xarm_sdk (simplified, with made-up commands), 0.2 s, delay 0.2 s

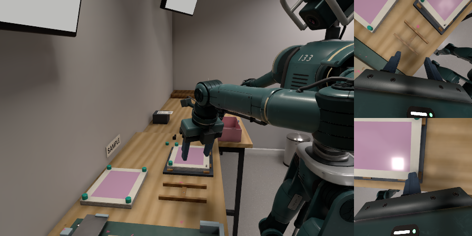R 407 -209 60, 30 8 -95, 26 -97 0, 0. L 441 195 183, 16 -31 -94, -88 -48 0, 62. Base. Camera 417 831 482, 12 -95 -28, -99 -13 0
right.set_servo_cartesian([406.7, -208.7, 60.1, -180.0, -18.1, 14.9])
right.set_gripper_position(0)
left.set_servo_cartesian([441.2, 195.1, 183.1, 179.7, -20.2, -61.3])
left.set_gripper_position(480)
base.move(0.0, 0.0, 0.0)

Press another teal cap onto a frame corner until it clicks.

right.set_servo_cartesian([403.7, -210.4, 35.0, -179.9, -17.7, 14.8])
left.set_servo_cartesian([442.4, 194.7, 182.1, 179.6, -20.1, -61.3])
base.move(0.1, 0.1, 0.0)
